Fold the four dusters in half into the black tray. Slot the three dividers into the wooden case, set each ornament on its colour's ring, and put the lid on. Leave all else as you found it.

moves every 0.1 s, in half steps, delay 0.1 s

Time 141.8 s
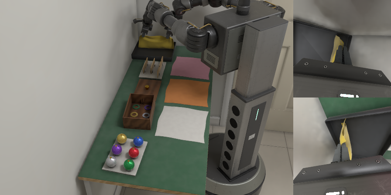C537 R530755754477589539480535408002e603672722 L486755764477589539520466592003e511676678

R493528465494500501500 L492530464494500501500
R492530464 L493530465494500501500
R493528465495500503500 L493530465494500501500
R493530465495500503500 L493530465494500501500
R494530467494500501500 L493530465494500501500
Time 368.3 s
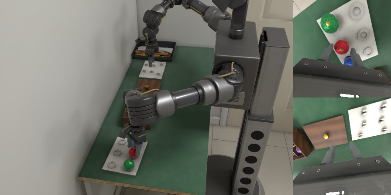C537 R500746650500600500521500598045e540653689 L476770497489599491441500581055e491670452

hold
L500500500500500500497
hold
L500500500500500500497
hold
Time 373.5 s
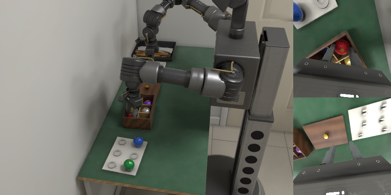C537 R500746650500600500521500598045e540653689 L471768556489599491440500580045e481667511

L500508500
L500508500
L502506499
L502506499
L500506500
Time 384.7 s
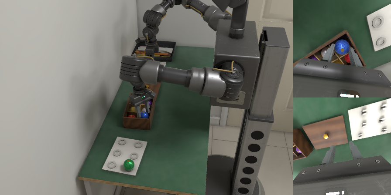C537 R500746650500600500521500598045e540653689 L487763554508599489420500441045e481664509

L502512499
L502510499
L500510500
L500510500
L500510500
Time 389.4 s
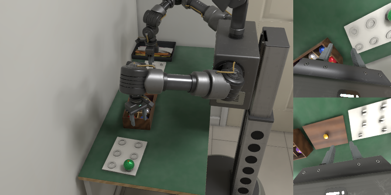C537 R500746650500600500521500598045e540653689 L482756529502600497420500441058e483658480

L482500412505500504504
L482500412505500504500
L482500412505500504500
L482500412506500503500
L482500412507500505500e552508411
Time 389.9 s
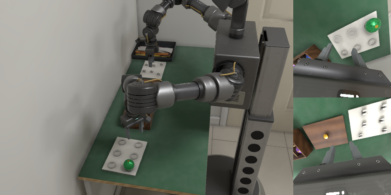C537 R500746650500600500521500598045e540653689 L477756508499600502419500441062e491659455

L482500412507500505500e556510413
L482500412507500508504e558512421
L481508415508500507500e560526422
L480520420507500505500e554542432
L485544438505500504500
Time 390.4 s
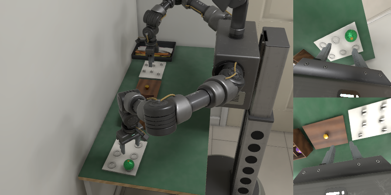C537 R500746650500600500521500598045e540653689 L472757486494599509419501441066e505663434

L489564458502500504500
L496564480
L497548495
L501524502
hold
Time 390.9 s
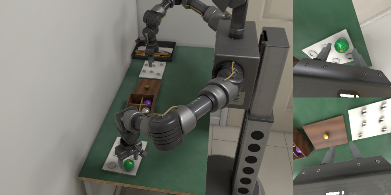C537 R500746650500600500521500598045e540653689 L470769479492599511419500441066e509672428

hold
L500500500
hold
L498500501500500500497
L497500504500500500496
L497500504
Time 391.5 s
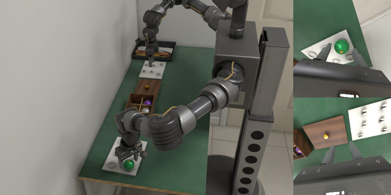C537 R500746650500600500521500598045e540653689 L470770479492599511419500441062e509673428

L499500503500500500497
hold
L500500500500500500497
hold
L500500500500500500497
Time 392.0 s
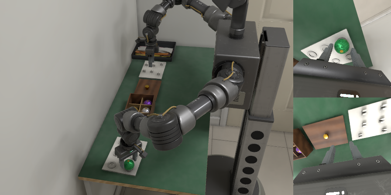C537 R500746650500600500521500598045e540653689 L470770479492599511419500441056e508673428

hold
L501500502500500500497
hold
L500500500500500500497
hold
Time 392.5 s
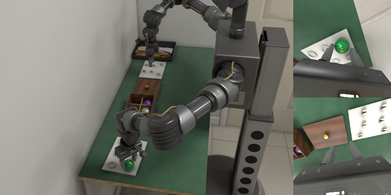C537 R500746650500600500521500598045e540653689 L470770479492599511419500441048e508673428

L499500498500500500497
hold
hold
L500500500
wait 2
L500482500
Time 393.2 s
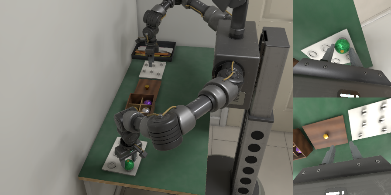C537 R500746650500600500521500598045e540653689 L470770479492599511419500441046e508673428

L501464502501500502500
L501444506
L503434510
L503434526e496464509
L501442540e485462519
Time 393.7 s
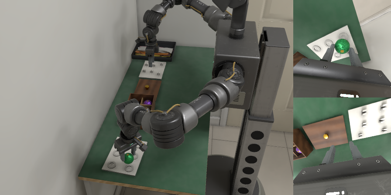C537 R500746650500600500521500598045e540653689 L470759481491599512419500441046e510669427

L503454555
L503466564
L504480571
L504490575
L504496575
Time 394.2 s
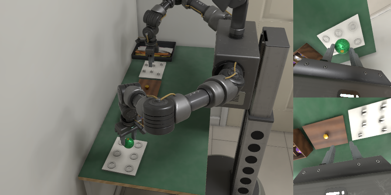C537 R500746650500600500521500598045e540653689 L471750495491599511419500441046e504662435

L504498575e459488559
L504498575e461486562
L504498575e463488563
L504500575e465494562
L504500575e467494565
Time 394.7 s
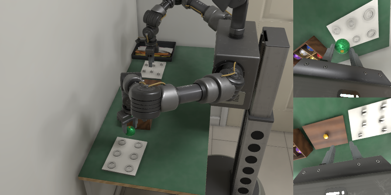C537 R500746650500600500521500598045e540653689 L472749514491599511419500441046e494659450

L503500573e470494566
L504498575
L504498575
L504498575
L504500575
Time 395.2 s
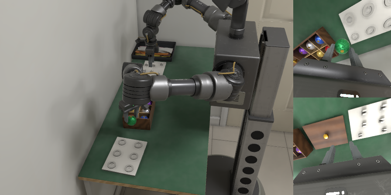C537 R500746650500600500521500598045e540653689 L473749533492599511419500441046e486658467

L503500573
L505498572e487494573
L505498572
L504498575
L504500575
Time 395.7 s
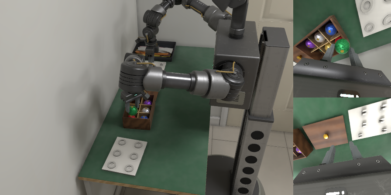C537 R500746650500600500521500598045e540653689 L474749551492599511419500441046e482658485

L504500575
L504500575
L504498575e503498573
L506498574e506498570
L506498574e508500570
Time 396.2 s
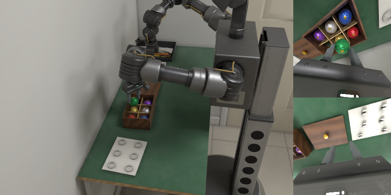C537 R500746650500600500521500598045e540653689 L475749570492599511419500441046e482659503

L503502573e510504569
L502506572
L504516566
L503538548
L502556529
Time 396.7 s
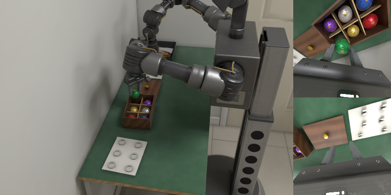C537 R500746650500600500521500598045e540653689 L476751587492599511419500441046e484660521

L499554512
L501542502
L500522500
hold
hold
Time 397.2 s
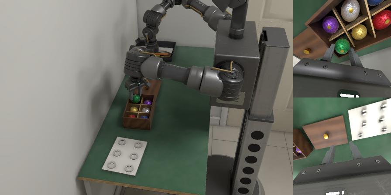C537 R500746650500600500521500598045e540653689 L476761590492599511419500441046e484669526

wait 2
L499504498500498500500
L500508500
L501512502
L501512502
L500512500
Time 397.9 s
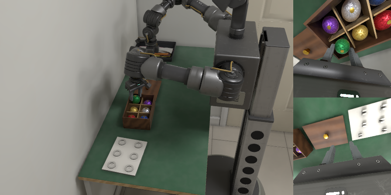C537 R500746650500600500521500598045e540653689 L476763590491599511420500440046e484670526

L499512498
L500512500
L500510500
L502510499
L502510499
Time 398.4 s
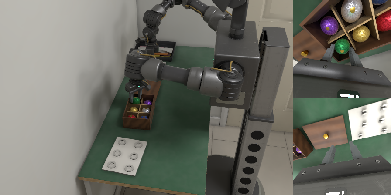C537 R500746650500600500521500598045e540653689 L476766590491599511420500440046e484672526

L502510499e501498502
L500508500e501498502
L500506500
L500506500
L500508500
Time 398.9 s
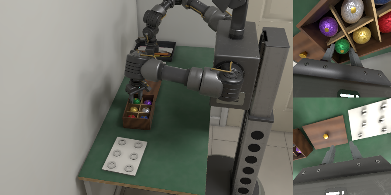C537 R500746650500600500521500598045e540653689 L476768590491599511420500440046e484673527

L500508500
L500506500
L500506500
L502506499
L502506499
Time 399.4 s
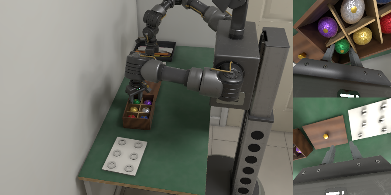C537 R500746650500600500521500598045e540653689 L476770590491599511420500440046e484674527

hold
L500502500
L500500500
hold
hold
hold
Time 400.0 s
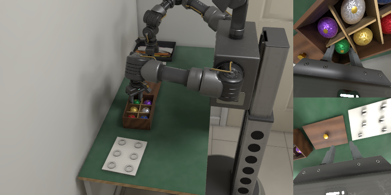C537 R500746650500600500521500598045e540653689 L476770590491599511420500440046e484674527

hold
hold
L500500500500500500503
hold
hold
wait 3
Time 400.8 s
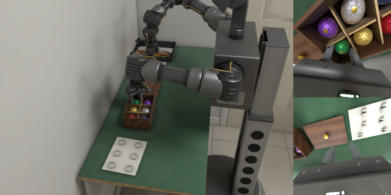C537 R500746650500600500521500598045e540653689 L476770590491599511420500440049e484674527

hold
L500494500
L500490500
L500484500
L500480500
L500474500
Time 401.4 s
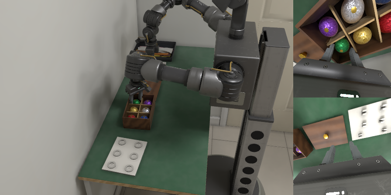C537 R500746650500600500521500598045e540653689 L476768590491599511420500440049e484673527

L502470499
L500464500
L500464500
L499476498
hold
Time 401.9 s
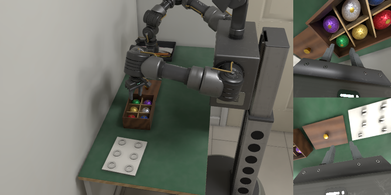C537 R500746650500600500521500598045e540653689 L476760590491599511420500440049e484668526

L500498500
hold
hold
L501482488503504501504
L499464473507510501509
L495462453510516501500
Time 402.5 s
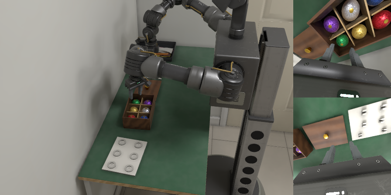C537 R500746650500600500521500598045e540653689 L476759589491599512419500441049e484667525

L494476435513522502510e484480402
L498488424515528503500e485490383
L500496420518532504507e489502370
L504498414518532504500e497510363
L505498409518530504506e506512360
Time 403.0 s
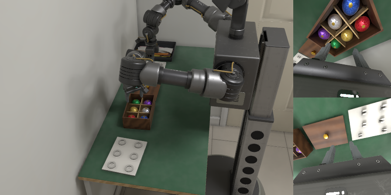C537 R500746650500600500521500598045e540653689 L475753574492597525409504458072e481663500

L504498407518528504500e517514359
L505498404518528504507
L505498404518528504500
L504498407518530504506
L504500414518530504500
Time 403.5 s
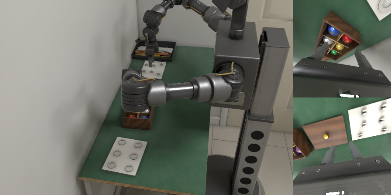C537 R500746650500600500521500598045e540653689 L476753551497591541402504483085e485667465

L503502421518530504506
L501516422517528502500e550522412
L499532423515526503503e546526430
L500540441511520503500
L501538468508516502500
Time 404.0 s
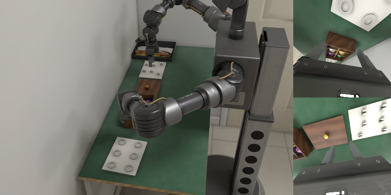C537 R500746650500600500521500598045e540653689 L477756530506584554400502508100e498674441

L501524488
L499510498503504501500
hold
hold
hold
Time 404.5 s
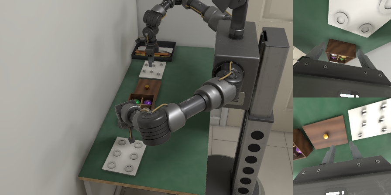C537 R500746650500600500521500598045e540653689 L477761526509582557401500516100e500677438

R495512487
R488524474
R483538459
R478544451
R478550446
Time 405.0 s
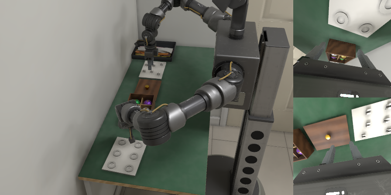C537 R498750645500600500521500598045e536655686 L477761526509582557401500515100e500677438

R479552448
R482556453
R484562458
R489568472
R492568481e480544479
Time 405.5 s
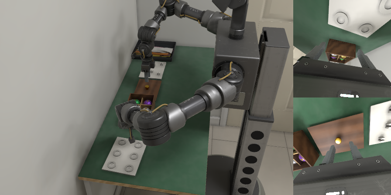C537 R493763633500600500521500598045e525665676 L477761526509582557401500515100e500677438

R497558490e486536483
R499542498
R503522501
hold
R500500500
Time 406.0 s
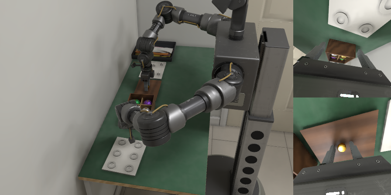C537 R492776631500600500521500598045e522674673 L477761526509582557401500515100e500678437

hold
hold
R500500500500500500460
R500500500500500500460
R500500500500500500460
R500500500500500500460
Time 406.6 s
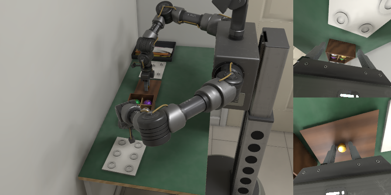C537 R492776631500600500521500598033e522674673 L477761526509582557401500515100e500678437

hold
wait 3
R501482502
R501464502
R500442500
R501430497
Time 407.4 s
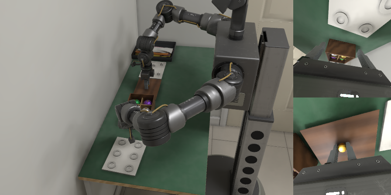C537 R492773631500600500521500598025e523672673 L477761526509582557401500515100e500678437

R499422494
R499426489
R496436475499498498500
R494452460
R491470441500496500500
